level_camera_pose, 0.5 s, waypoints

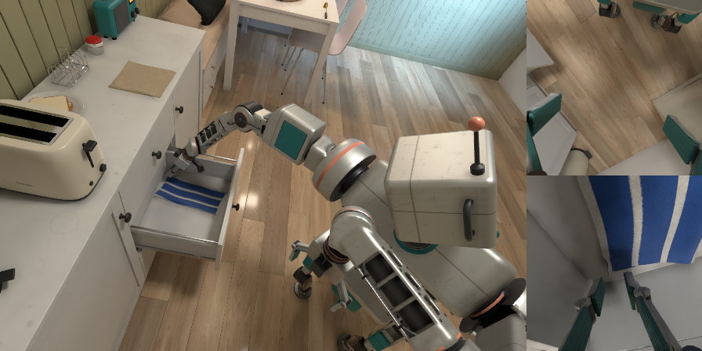R -249 1174 982, -48 87 12, -24 0 -97, 32. L 259 737 299, 0 100 0, 62 0 -78, 144. Camera 1572, 13 75 65, 98 -17 0
R438794495452587512476500403032 L565684325500600500562500422144

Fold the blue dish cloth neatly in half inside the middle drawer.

R437800496453588511476500403032
